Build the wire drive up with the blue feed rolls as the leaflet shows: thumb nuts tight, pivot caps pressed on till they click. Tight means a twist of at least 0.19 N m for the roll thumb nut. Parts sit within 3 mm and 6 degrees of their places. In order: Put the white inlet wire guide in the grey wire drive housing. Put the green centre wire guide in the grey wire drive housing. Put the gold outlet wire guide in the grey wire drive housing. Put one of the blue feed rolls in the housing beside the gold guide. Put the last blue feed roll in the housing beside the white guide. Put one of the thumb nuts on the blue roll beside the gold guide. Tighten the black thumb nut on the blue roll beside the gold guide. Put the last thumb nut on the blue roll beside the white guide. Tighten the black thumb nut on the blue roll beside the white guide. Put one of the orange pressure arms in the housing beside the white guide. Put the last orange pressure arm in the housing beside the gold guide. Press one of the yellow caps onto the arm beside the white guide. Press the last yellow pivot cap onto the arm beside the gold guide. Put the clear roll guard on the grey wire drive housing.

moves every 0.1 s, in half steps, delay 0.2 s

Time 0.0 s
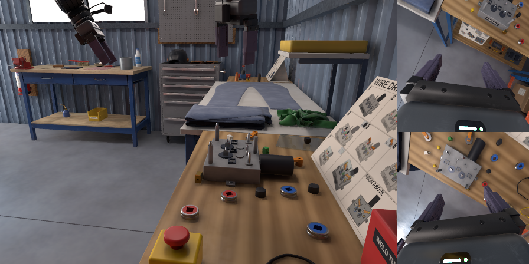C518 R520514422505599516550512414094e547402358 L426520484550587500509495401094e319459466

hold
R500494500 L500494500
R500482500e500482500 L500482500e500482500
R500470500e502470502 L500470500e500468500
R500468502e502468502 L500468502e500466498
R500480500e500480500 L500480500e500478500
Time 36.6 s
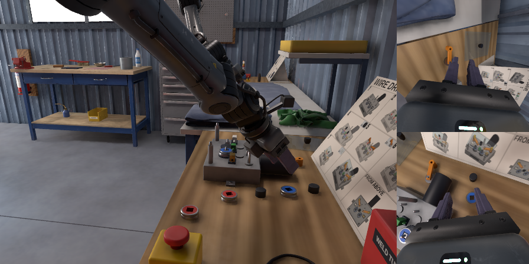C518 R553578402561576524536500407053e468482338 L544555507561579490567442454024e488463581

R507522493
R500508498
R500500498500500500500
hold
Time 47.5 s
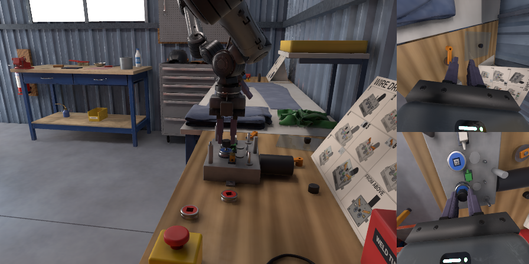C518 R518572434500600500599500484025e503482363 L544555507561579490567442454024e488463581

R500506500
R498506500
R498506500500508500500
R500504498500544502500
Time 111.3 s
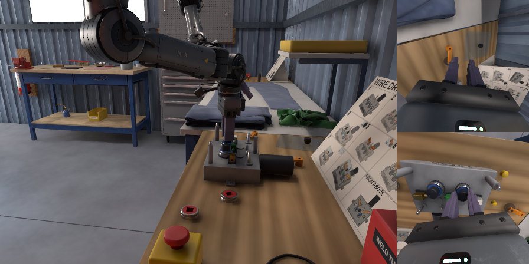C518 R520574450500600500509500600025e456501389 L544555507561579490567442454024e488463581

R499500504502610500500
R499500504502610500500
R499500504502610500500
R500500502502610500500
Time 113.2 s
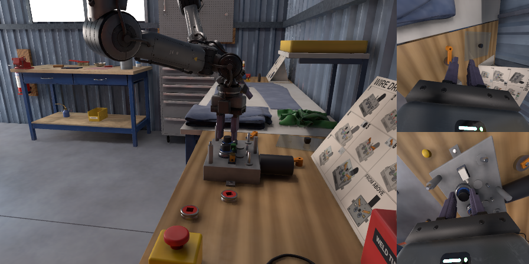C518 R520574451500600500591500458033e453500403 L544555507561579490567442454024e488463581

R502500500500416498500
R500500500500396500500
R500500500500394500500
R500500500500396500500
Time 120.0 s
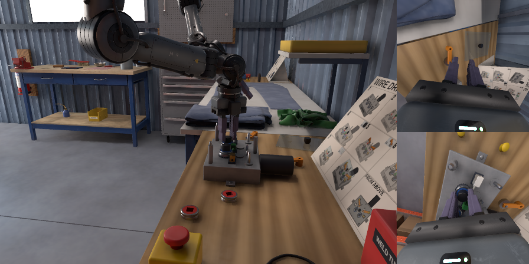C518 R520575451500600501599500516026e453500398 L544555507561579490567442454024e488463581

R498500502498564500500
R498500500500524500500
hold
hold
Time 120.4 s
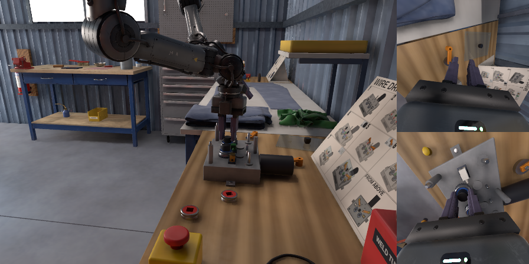C518 R521575450500600501591500459025e452500403 L544555507561579490567442454024e488463581

R498500502500502502515
R498500502500502502509
hold
hold
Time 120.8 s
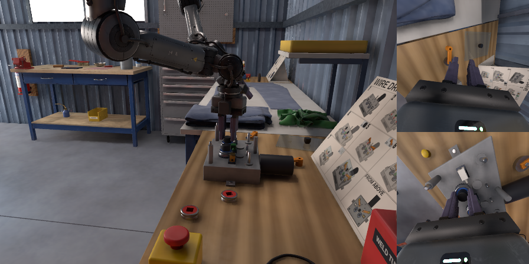C518 R521575450500600501591500458025e452500403 L544555507561579490567442454024e488463581

R500500500500500500500
hold
R500496498
R501476494500496498500
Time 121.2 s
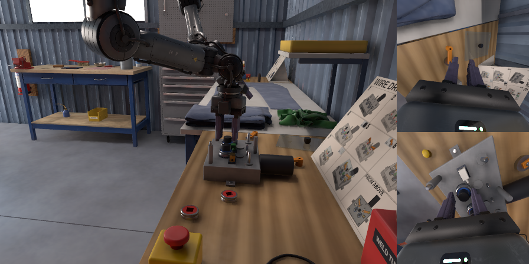C518 R520575450500600501591500458034e452500403 L544555507561579490567442454024e488463581

R501456484501486494500 L500502500502498500508
R502456456502464488500 L505506497511496506500
R501466427503440482500 L507514493520492512500
R501474413500430478500 L514532490532488516500
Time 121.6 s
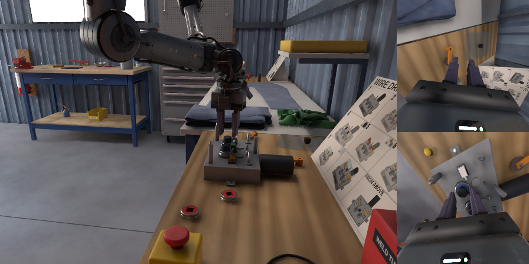C518 R520568448503600501594497465034e451501393 L544556507560579492568443453024e488464580

R502478411498426475500 L514550490543486520500
R504480409495426473500 L515560486547484523500
R502482411493428472500e403468473 L515562486547484523500
R502482411489430472500 L514558488545484522500
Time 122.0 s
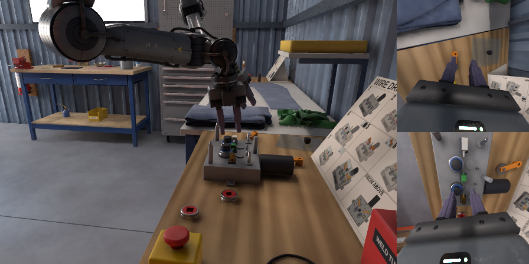C518 R521562429518598507597481518034e432497381 L547564505549585518578466448032e494480564

R504482411487430469500 L516552491542486518500
R503484413483430469500 L511548494530490514500
R501486415481432468500 L507540495519492509500
R501488413479434468500 L500524498511496506500
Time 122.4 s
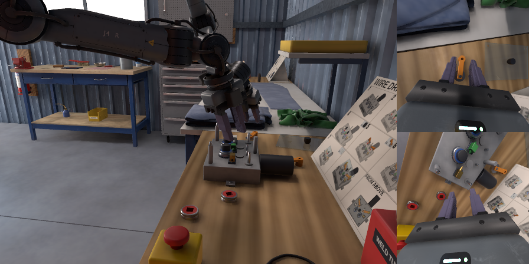C518 R522558409535593512567466566034e417489374 L551577502534580549587494450032e504490543

R501488413475436467500 L500508498
R502490421475440469500
R500494431477448471500
R500500441480460476500
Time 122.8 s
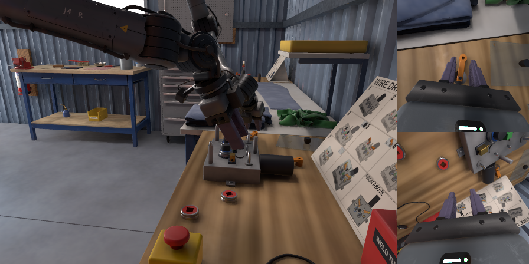C518 R522555391550585517518470594034e414479352 L551581502530578556588501452032e504491538

R501504458485472481500
R502504478492486490500
R501502494496496497500
R500500500
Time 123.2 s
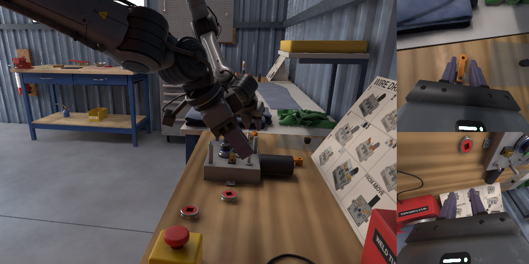C518 R522555379557579521487483598034e413472343 L551581502530578555588500452032e504491538

hold
L500502500
L500514500
L500526498498500500500
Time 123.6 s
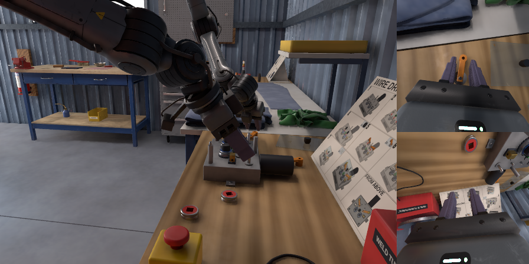C518 R522555379558579521486484598034e413472343 L551581502530578555588500452032e504491538

L500528498
L500522498
L500512500
L500504500
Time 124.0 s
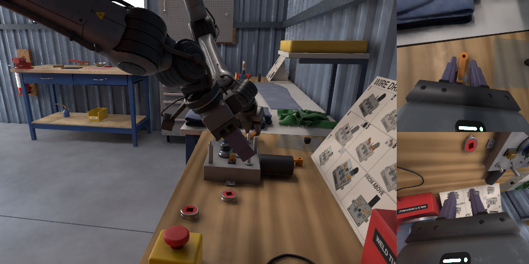C518 R522555379558579521487484598034e413472343 L551587502530578555588500452032e501493535

hold
L500500500500502498468
hold
L500500500500500500500
hold
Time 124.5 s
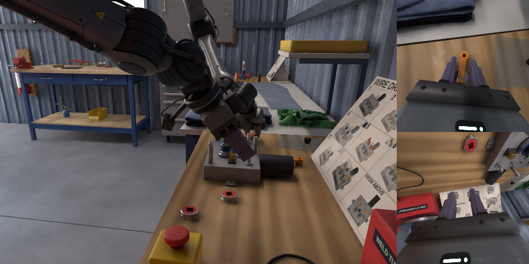C518 R522555379558579521487484598034e413472343 L551587502531578555587499452032e501493535

hold
hold
hold
hold
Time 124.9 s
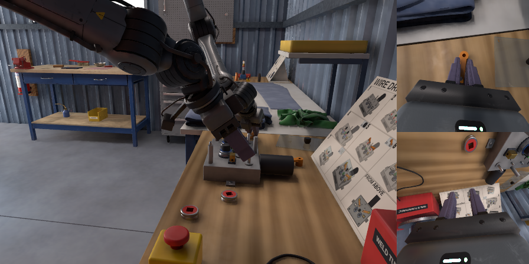C518 R522555379558579521487484598034e413472343 L551587502531578555588500452015e501494535

L500496500
L497480493
L495460483500502500500
L490446464500504500500
L482438442500504500500
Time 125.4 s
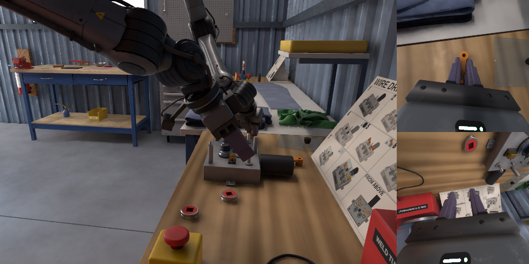C518 R522555379558579521487484598034e413472343 L550584501531578555587499452015e504492537

L476434429500506500500
L475434422500506500500
L474440420502506500500
L473450414502508500500
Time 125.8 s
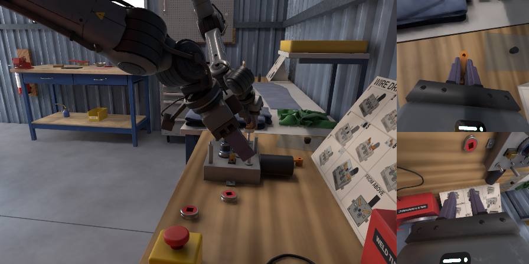C518 R522555379558579521487484598034e413472343 L546570488533578553585499448015e515488534

L471472410500508500500
L469492409500508502500
L472504418500506502500e495512426
L479508433500506500500
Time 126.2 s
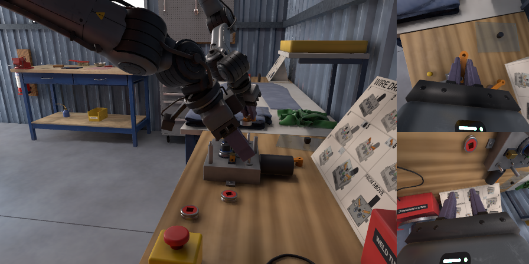C518 R522555379558579521487484598034e413472343 L540562469536578551582499443015e518489521

L488516455
L492520476
L496514489498502500500
hold
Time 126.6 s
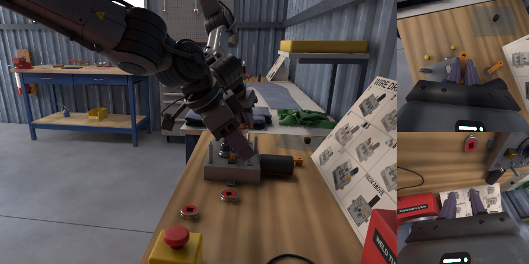C518 R522555379558579521487484598034e413472343 L536565456538578550580500440015e516491510

hold
hold
L500502500
L500504500502500502500
